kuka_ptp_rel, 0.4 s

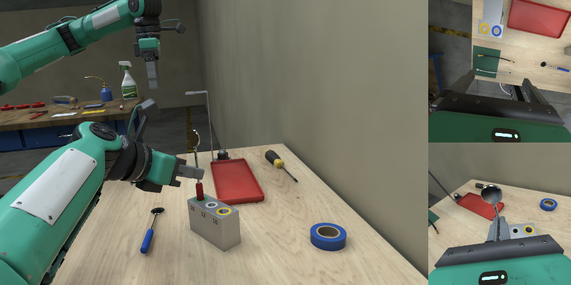R joints 66 35 -81 122 -162 57 -118, 587 17 127, 71 54 -45, 60 -80 0, 3. L joints 130 67 -114 111 109 -97 42, 498 383 272, 0 0 -100, 0 -100 0, 110. Torso joints 612. Camera 591 -562 353, 6 96 -28, 99 -9 -8

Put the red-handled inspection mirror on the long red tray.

R: PTP_REL {A1 5.16, A2 -0.19, A3 2.26, A4 1.46, A5 6.90, A6 3.04, A7 -1.15}
R: GRIP(0.3)
